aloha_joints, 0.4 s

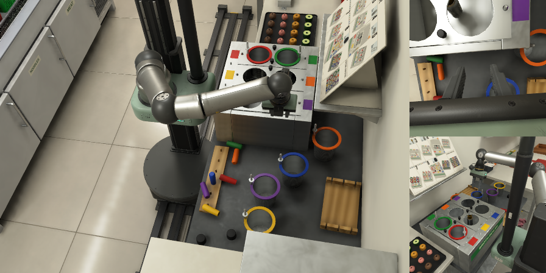R joints -24 71 95 85 -55 91 -68, 197 524 263, -29 0 -96, 0 100 0, 40. Torso joints 463. Base. Camera 1207 606 1501, -56 -21 -80, -21 97 -11
[-0.417, 1.233, 1.663, 1.475, -0.968, 1.589, -1.195, 0.36, 0.463, 0.000, 0.000, 0.000]

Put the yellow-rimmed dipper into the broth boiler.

[-0.311, 1.175, 1.581, 1.456, -1.163, 1.620, -1.362, 0.36, 0.464, 0.000, 0.000, 0.000]
